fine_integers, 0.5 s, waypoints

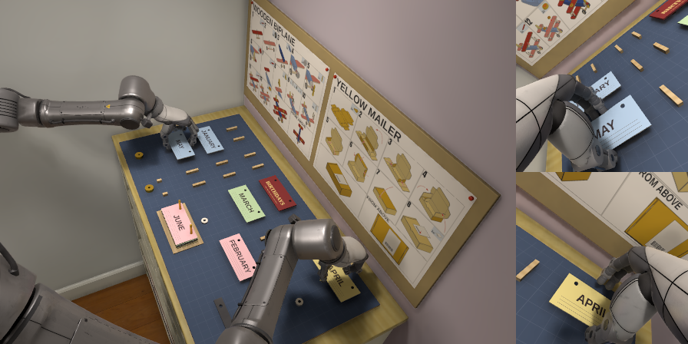R 722 -302 46, 0 0 -100, 99 -16 0, 66, tips 12 10 134, 26 92 136, 7 93 136, -11 44 71. L 619 309 35, 0 0 -100, -99 16 0, 54, tips 13 -15 134, 26 -85 135, 7 -86 136, -11 -44 68. Base. Camera 223 -576 868, 45 55 -70, 81 -58 7
72227,-30218,4563,23864,20398,-37,6635,1189,968,13388,2556,9186,13568,688,9261,13571,-1065,4356,7109,61908,30905,3506,20411,-23872,31,5436,1273,-1512,13431,2569,-8545,13549,666,-8591,13570,-1093,-4385,6777,0,0,0

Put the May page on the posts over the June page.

72223,-30219,4567,23868,20401,-30,6646,1221,970,13393,2554,9203,13568,684,9305,13575,-1063,4357,7046,58381,22074,7896,20412,-23865,26,5167,1276,-1630,13437,2561,-8385,13542,667,-8452,13566,-1092,-4348,6830,11,6,4
